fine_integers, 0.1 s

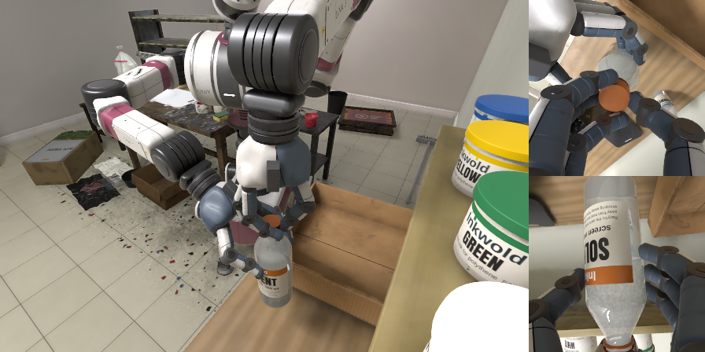R 686 254 214, 26 79 -55, -95 31 0, 54, tips 0 -38 145, 23 29 147, 0 34 147, -23 32 147. L 693 262 296, 0 0 -100, -26 97 0, 23, tips 0 19 144, 23 -8 146, 0 -23 146, -23 8 140. Camera 965 335 579, -78 -24 -57, -29 96 -1
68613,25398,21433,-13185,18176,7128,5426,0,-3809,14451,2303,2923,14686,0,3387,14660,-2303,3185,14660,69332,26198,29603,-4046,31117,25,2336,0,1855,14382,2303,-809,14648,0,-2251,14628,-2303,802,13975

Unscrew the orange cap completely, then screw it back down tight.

68609,25374,21552,-13195,18151,7105,3935,0,-1213,13791,2303,2010,14523,0,1952,14365,-2303,1513,14274,69401,26011,29503,2921,31240,12,856,0,-696,13137,2303,1102,13647,0,-175,13875,-2303,731,13950
